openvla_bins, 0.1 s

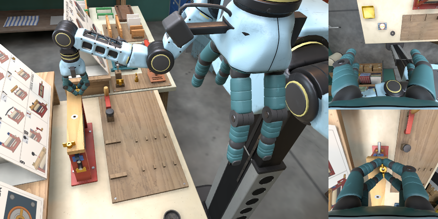R -322 -76 942, -8 71 70, 95 -16 27, 0, tips 19 -9 131, 19 6 130, -19 9 130, -19 -7 130. L 80 0 323, -7 72 69, -22 -69 69, 112, tips 19 66 131, 19 -66 131, -19 -66 131, -19 66 131. Base. Camera 1636, 7 -72 -69

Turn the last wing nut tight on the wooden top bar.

128 128 128 128 127 128 0 128 125 129 128 132 130 128 133 131 128 124 130 128 128 128 128 128 128 255 128 128 128 128 128 128 128 128 128 128 128 128 128 128 128
